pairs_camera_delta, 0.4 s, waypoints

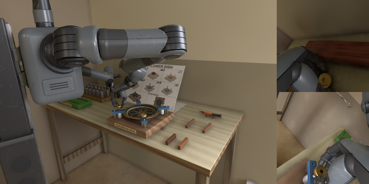R -105 68 994, 0 93 37, -92 -15 37, 22, tips 17 27 123, 25 67 124, 6 65 124, -14 43 56. L -231 -4 1583, 4 96 29, 20 28 -94, 41, tips 17 -18 123, 26 -76 125, 6 -76 124, -13 -40 67. Base. Camera 469, -4 -95 -29

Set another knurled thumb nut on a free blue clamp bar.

R: position x=+0 y=+6 z=+2 rotation rx=+0.4 ry=+0.1 rz=-0.4 grip=-15 thumb thumb_x=+1 thumb_y=+11 thumb_z=-3 index index_x=-1 index_y=-6 index_z=-2 middle middle_x=+0 middle_y=-4 middle_z=-1 ring ring_x=+0 ring_y=+0 ring_z=+0 | L: position x=+0 y=-1 z=+0 rotation rx=+0.1 ry=+0.0 rz=+0.0 grip=-1 thumb thumb_x=+0 thumb_y=+0 thumb_z=+0 index index_x=+0 index_y=+0 index_z=+0 middle middle_x=+0 middle_y=+1 middle_z=+0 ring ring_x=+0 ring_y=+1 ring_z=-1 | base forward=+0 left=+0 turn_left=+0.0
